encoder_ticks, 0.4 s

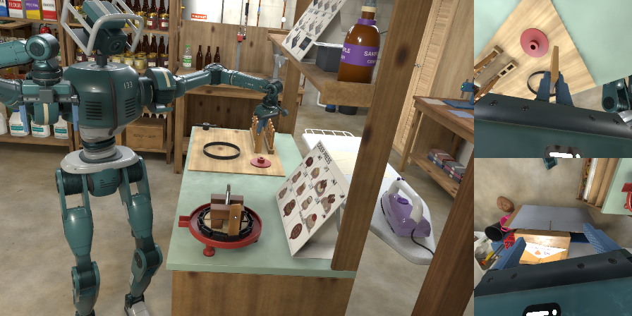R joints 133 54 -100 108 -58 106 -109, 372 -239 408, 0 0 -100, 26 97 0, 110. L joints 76 113 -79 88 -89 102 -15, 168 658 214, -24 -3 -97, 17 -99 -1, 11. Torso joints 439. Base. Camera 1443 -400 798, -73 54 -41, 56 82 9
3557,2658,909,3273,1385,3250,810,110,2913,3330,1151,3046,1040,3205,1875,11,439,0,0,2048

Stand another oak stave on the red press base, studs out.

3558,2657,910,3271,1386,3252,810,110,2918,3179,1193,3071,1101,3239,2275,0,437,0,0,2048
